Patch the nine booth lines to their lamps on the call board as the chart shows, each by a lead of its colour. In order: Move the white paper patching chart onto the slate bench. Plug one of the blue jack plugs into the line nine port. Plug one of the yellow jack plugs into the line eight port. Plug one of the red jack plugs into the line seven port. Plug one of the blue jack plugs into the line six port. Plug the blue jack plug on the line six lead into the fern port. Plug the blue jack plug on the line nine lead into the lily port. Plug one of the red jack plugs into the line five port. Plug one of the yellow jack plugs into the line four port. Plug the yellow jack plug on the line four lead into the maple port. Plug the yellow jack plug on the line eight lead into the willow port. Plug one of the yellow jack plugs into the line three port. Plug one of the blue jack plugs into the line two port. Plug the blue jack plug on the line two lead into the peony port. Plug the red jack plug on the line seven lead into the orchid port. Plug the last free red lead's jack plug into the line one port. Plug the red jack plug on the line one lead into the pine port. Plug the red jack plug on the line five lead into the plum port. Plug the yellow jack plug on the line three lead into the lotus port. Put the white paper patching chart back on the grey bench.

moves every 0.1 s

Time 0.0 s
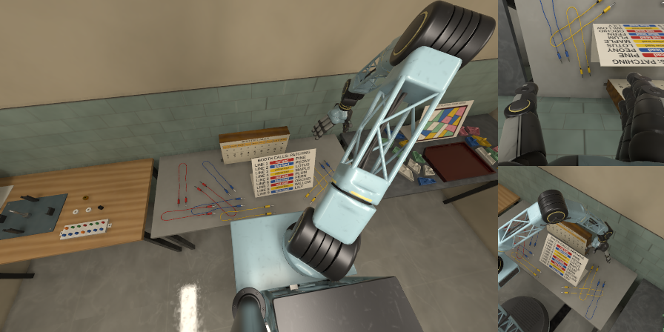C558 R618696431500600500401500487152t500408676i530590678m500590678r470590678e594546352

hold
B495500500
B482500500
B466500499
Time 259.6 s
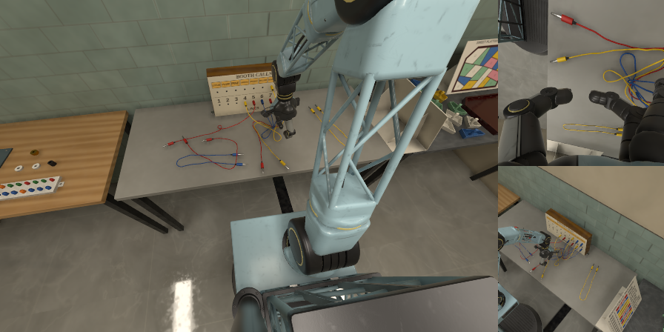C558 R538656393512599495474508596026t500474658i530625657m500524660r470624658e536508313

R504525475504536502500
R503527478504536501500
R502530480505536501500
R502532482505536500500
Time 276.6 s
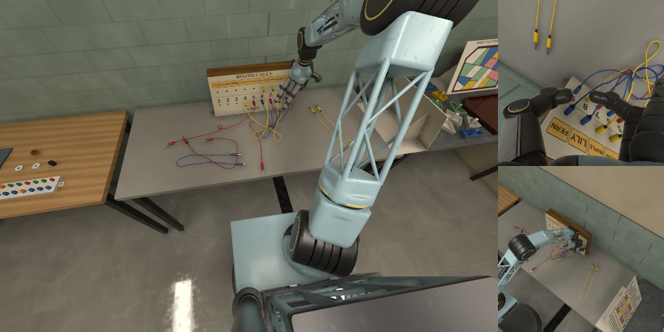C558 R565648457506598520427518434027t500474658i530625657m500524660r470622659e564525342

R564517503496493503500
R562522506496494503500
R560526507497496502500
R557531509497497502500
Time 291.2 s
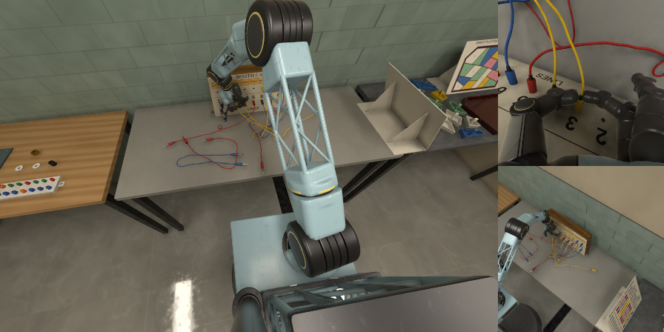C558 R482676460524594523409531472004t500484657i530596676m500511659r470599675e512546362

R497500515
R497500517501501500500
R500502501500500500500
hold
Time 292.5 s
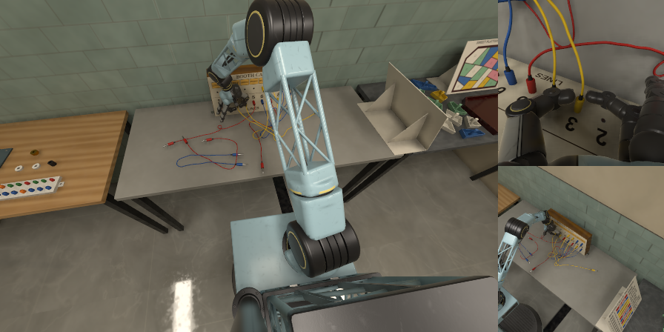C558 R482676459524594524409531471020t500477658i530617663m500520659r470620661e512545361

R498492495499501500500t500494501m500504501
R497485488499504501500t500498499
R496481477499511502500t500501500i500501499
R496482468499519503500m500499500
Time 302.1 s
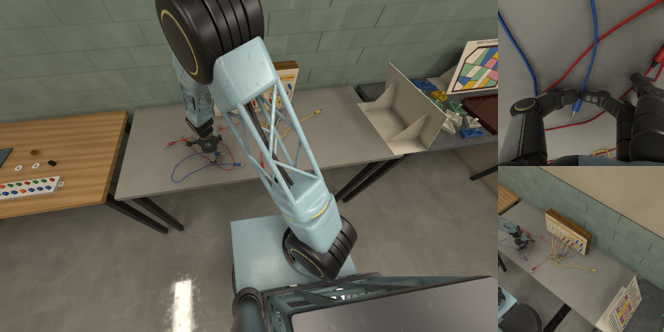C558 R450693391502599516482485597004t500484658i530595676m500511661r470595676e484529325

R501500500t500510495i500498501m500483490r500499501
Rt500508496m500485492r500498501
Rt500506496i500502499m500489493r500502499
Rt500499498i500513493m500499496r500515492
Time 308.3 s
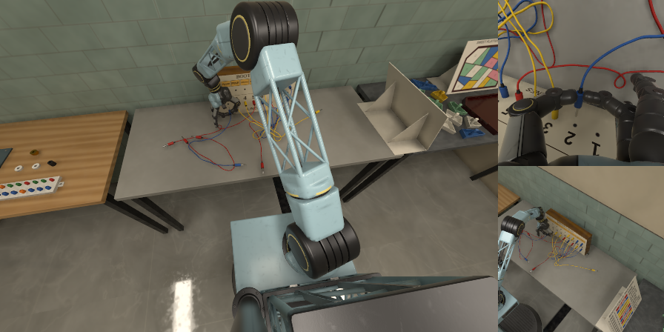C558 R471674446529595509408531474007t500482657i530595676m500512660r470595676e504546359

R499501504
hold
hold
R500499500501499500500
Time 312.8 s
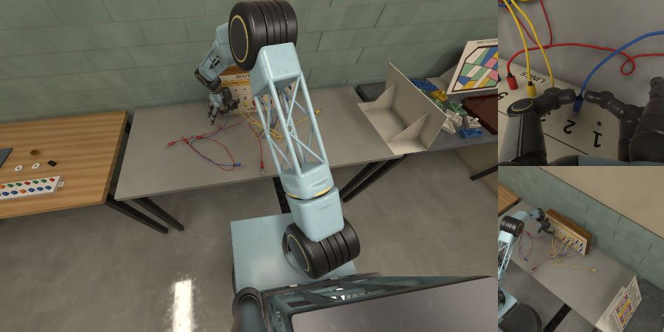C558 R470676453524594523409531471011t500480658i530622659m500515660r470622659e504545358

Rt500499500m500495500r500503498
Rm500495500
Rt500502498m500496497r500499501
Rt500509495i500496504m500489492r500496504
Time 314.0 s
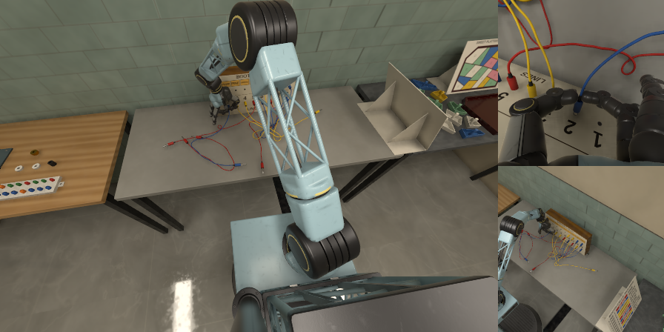C558 R470676454524594523409530472004t500483657i530607670m500510659r470607670e504545358

R499500506i500492505r500492504
R498500507500500500500i500492504
R499500509501501500500i500495502r500494503
R499500510i500497501r500494503
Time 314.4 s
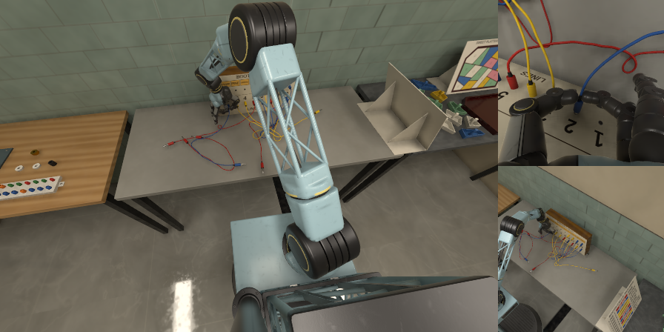C558 R469676455524594524409531473004t500483657i530598675m500510659r470599674e503546359

R498500511i500496501
R498499510500500500500
R499499510500501500500
R499500510
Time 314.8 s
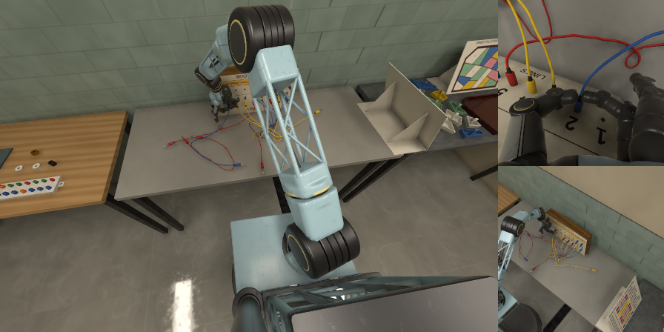C558 R469676457525594524409531474004t500483657i530594676m500510659r470595676e503547360

R499500512501501500500
R498499514
R498499516502501500500
R500502501500500500500
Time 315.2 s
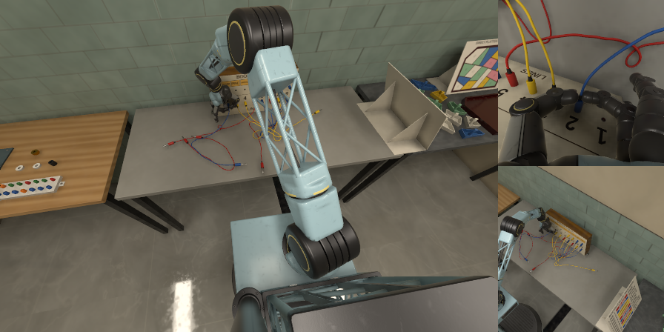C558 R469676458525594525408531475004t500483656i530594676m500510658r470595676e502547360

hold
hold
hold
hold
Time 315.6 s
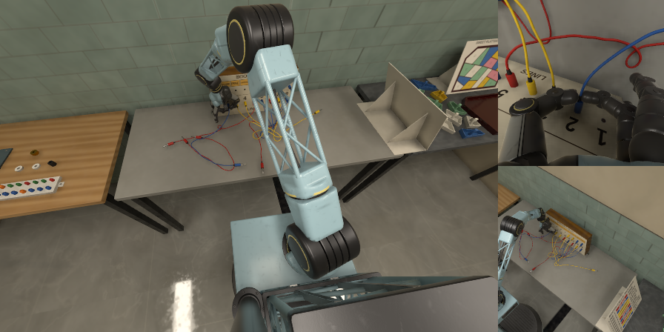C558 R469676457525594525408531475003t500484656i530594676m500510658r470595676e502547359

R500500503499500500500t500513493i500502500m500481488r500501499
R500501502t500506497i500511495m500491494r500511494
Rt500496501i500522488m500506500r500524486
Rt500491503i500518489m500513502r500522486
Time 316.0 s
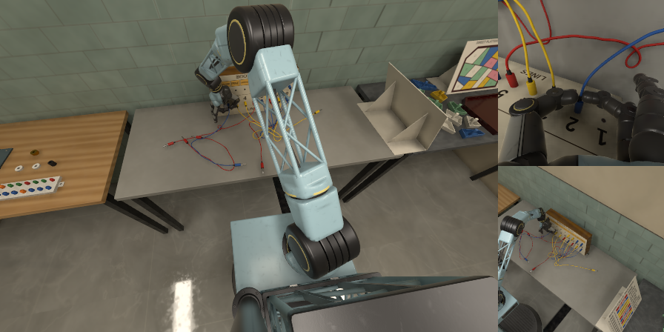C558 R469676457525594524408531475005t500483657i530604672m500511658r470605671e503547359

Rt500490503i500516489m500515502r500516489
R500499500t500490502i500513490m500513502r500507494
R499493495t500492502m500505501
R498486489499502501500t500496500m500501500
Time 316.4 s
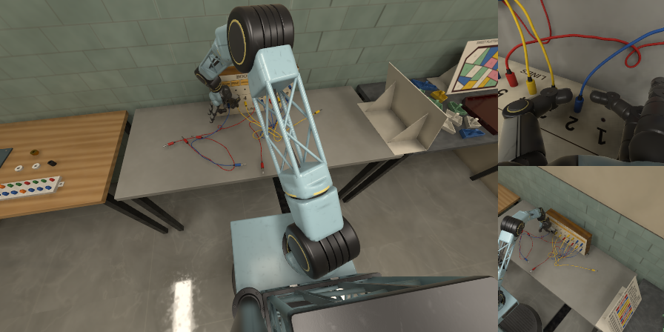C558 R469675456525594524408531475029t500473659i530623658m500526660r470618663e503546358

R499481477499509502500t500500499m500498500r500505496
R502481465498516504500t500502499r500505496
R505488453497524506500t500503499r500505496
R508497446497531507500r500504496
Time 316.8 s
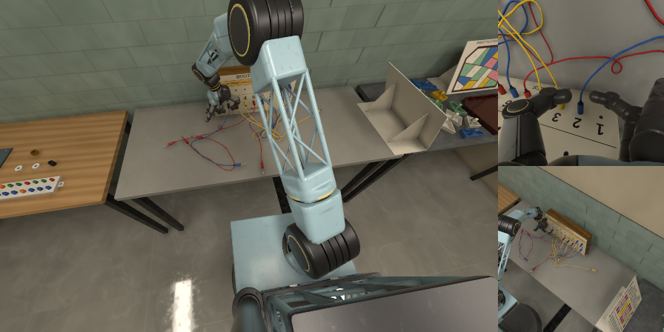C558 R470669443524596517403525494028t500473658i530625657m500524660r470622659e505538351

R510505440498535508500
R511507437498536508500r500503497
R511508435499536508500
R511510436500535508500
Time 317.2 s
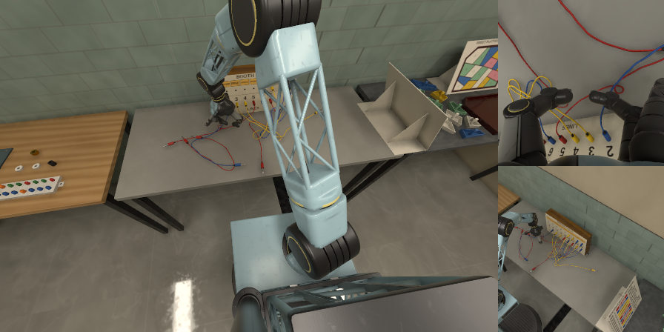C558 R473671417518598506410514542026t500474658i530625657m500524660r470622660e507527340

R510511436501535508500
R511510436502535507500
R511510437503535507500
R511511440504533506500
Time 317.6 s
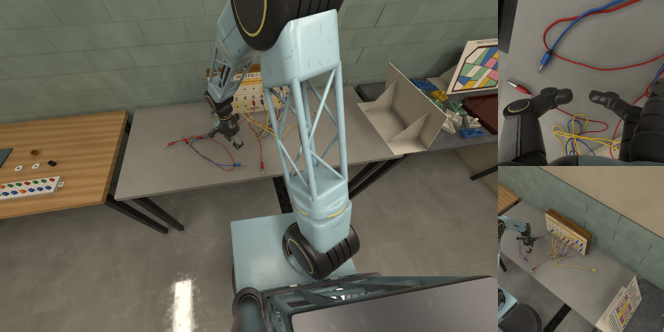C558 R477676391509600504441502581026t500474658i530625657m500524660r470622659e509518326

R510513450504529505500
R507516461503523504500
R504517476502514502500
R503515489501506501500
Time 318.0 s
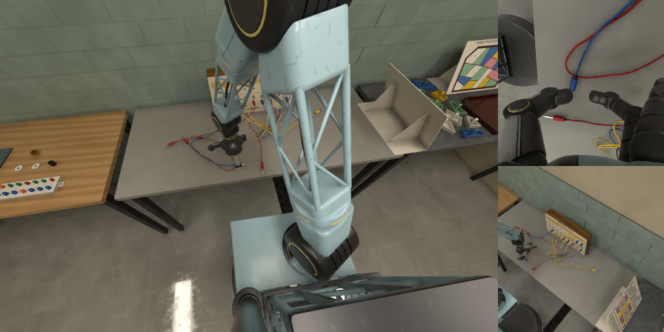C558 R480682374504600507472495596026t500474658i530625657m500524660r470622659e506515318

R501510497
R501505499499500500500
hold
hold
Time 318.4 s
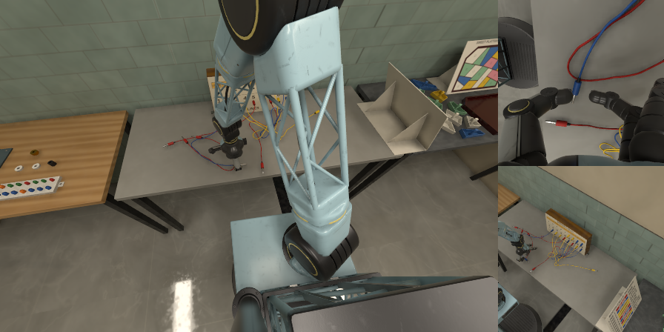C558 R480685373504600507473495596026t500474658i530625657m500524660r470622659e505516319

hold
R500503501501502500500
R500508501501503499500
R501512501501504499500
R501514501501503500500
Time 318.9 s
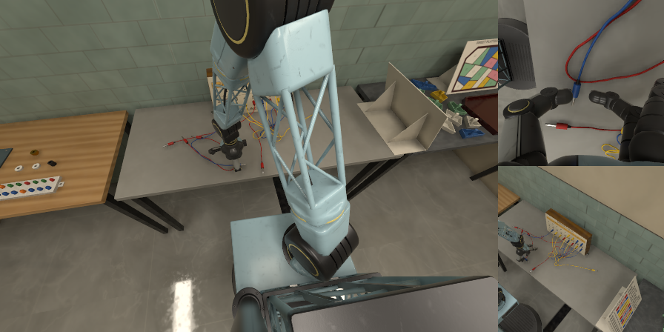C558 R481688374505600507477494597026t500474658i530625657m500524660r470622659e502517320

R501515501501502500500
R500514502
R500510502
R500505503
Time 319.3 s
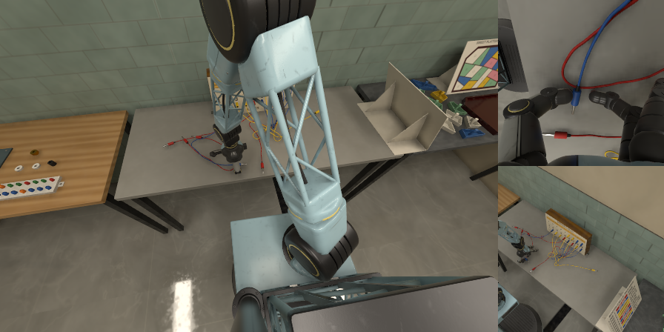C558 R481694374506600508478493597026t500474658i530625657m500524660r470622659e499521324

R500502503
R500501503
R500501502
hold
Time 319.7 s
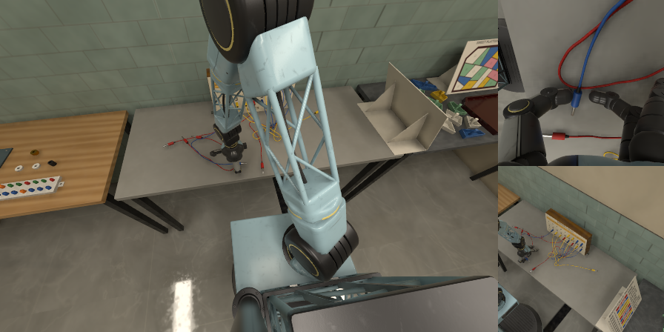C558 R481694375506600508478493597026t500475657i530625657m500524660r470622659e499521325

hold
R500502500t500502501m500496500r500502498
R500503500t500504501m500495500
Rm500495500
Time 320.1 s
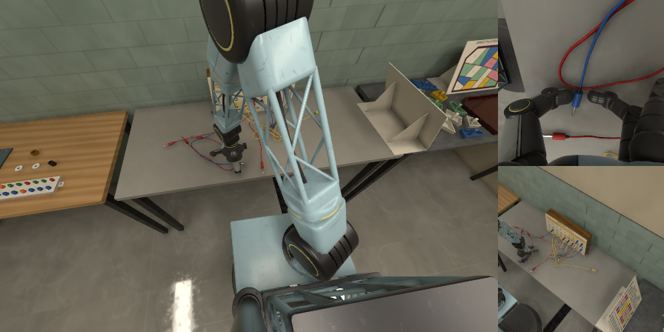C558 R481694375506600508478494597020t500477657i530625657m500520660r470622660e498521325

Rt500503501m500495500
Rt500502501m500495500
Rt500502501m500495500
Rt500503501m500495500
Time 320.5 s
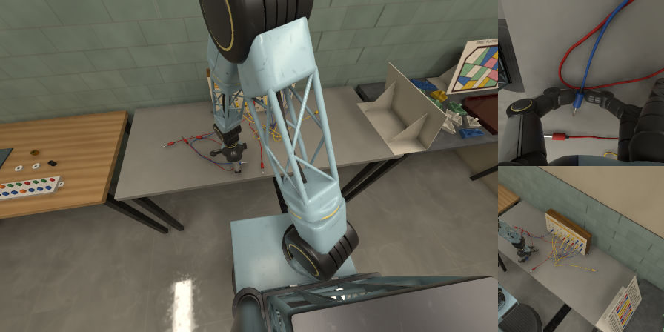C558 R481694375506600508478494597013t500479657i530625657m500515660r470621660e498521325

Rt500500501m500495500
Rt500502499i500499501m500493496r500502498
R500502501t500507496i500495504m500486491r500498501
R500500501t500511494i500491507m500481487r500494504
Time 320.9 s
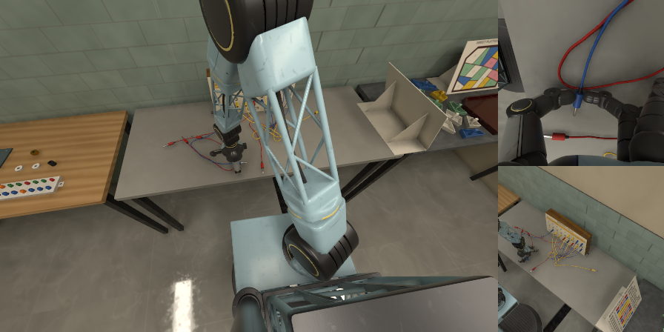C558 R481694375506600508478494597009t500480656i530622660m500512659r470618663e498521325

R500496501i500492507m500483489r500493506
R500492500t500513494i500492506m500482490r500495504
R500489499i500492506r500497502
R500486500i500492506r500497502
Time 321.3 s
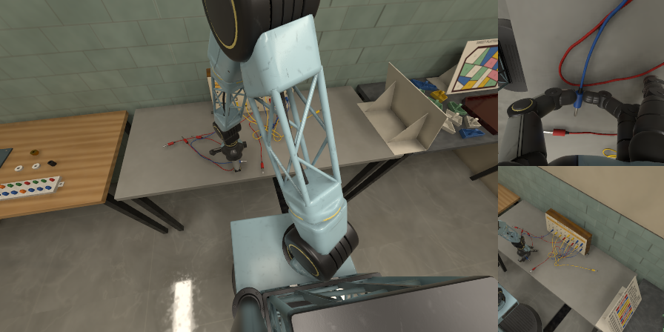C558 R480691375505600508478493597007t500481657i530612667m500512659r470610669e500520323

R500483500i500492505
R501483500i500493504m500481489r500497502
R500484500i500497502
R500490500i500496502
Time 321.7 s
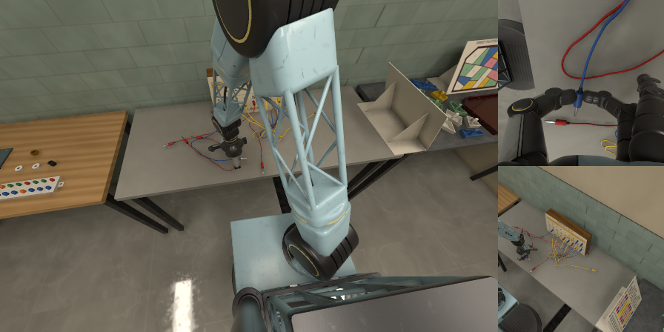C558 R480684375505600508478493597007t500481657i530606672m500512659r470607671e504516318

Ri500496502
Ri500497501
Ri500497501
Ri500496502
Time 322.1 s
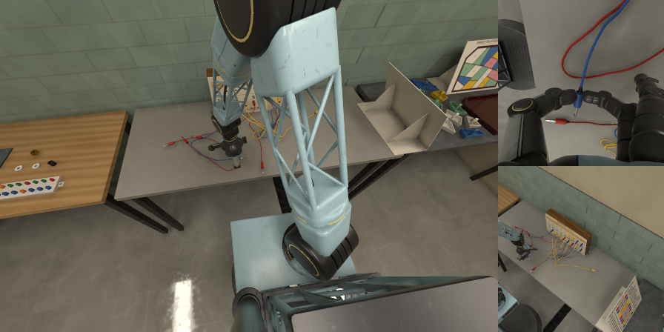C558 R481684375505600508478493597007t500481657i530601674m500512659r470607671e504516318

R500494501500499500500
R500485502500498500500i500495502
R499471506498493500500
R498456513496486500500
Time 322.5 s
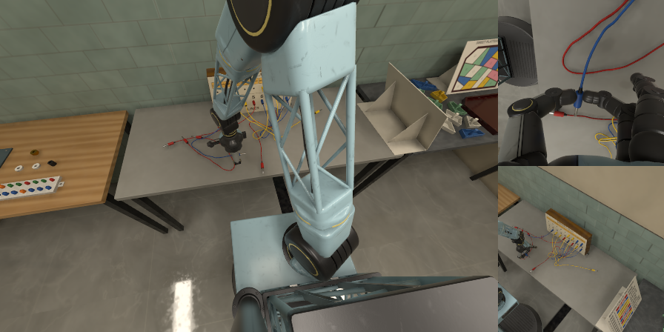C558 R480675377505600507471495596007t500481657i530595676m500512659r470607671e508513315

R499446521495478499500
R500440527493471498500
R504441532492467497500
R510445537492464495500
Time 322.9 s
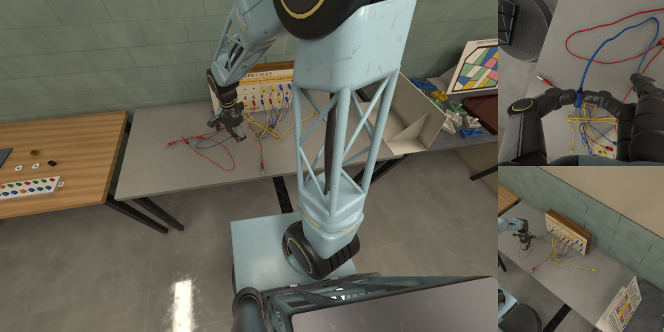C558 R481651388507600501435504576007t500481657i530595676m500512659r470607671e520509311

R518453541493463494500
R525461544493463493500
R531474549494463493500
R535487555495464492500
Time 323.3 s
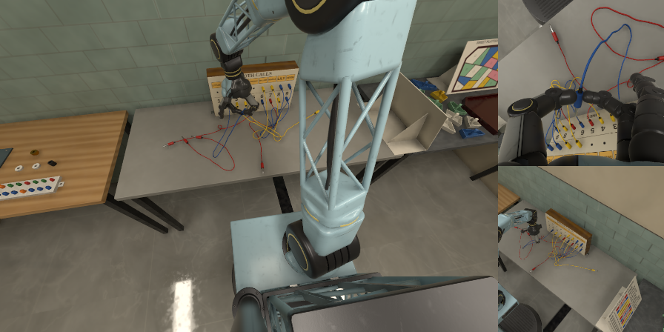C558 R492637407516599498406516531007t500481657i530595676m500512659r470607671e523510317

R534501558497466492500
R530514560498469492500
R525524559500473493500
R520530560501477494500
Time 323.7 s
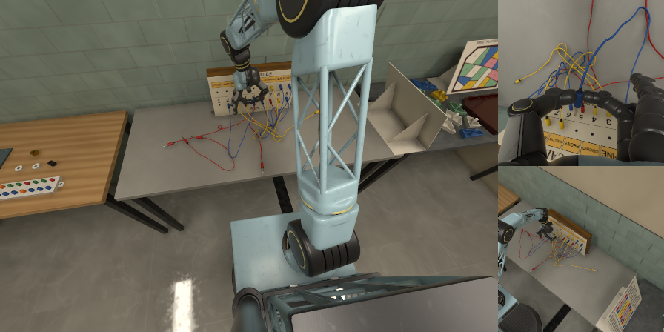C558 R504643431526597504404526490007t500481657i530595676m500512659r470607671e524518333

R514530556501481495500
R508527550501486497500e492527535
R503520539502491498500e492522526
R500513527
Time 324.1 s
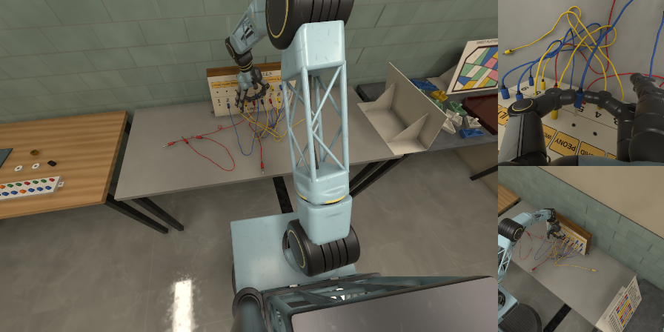C558 R508652450529595508408530473007t500481657i530595676m500512659r470607671e522530348

R499507516502498499500
R499503508
hold
Rt500512493m500482490
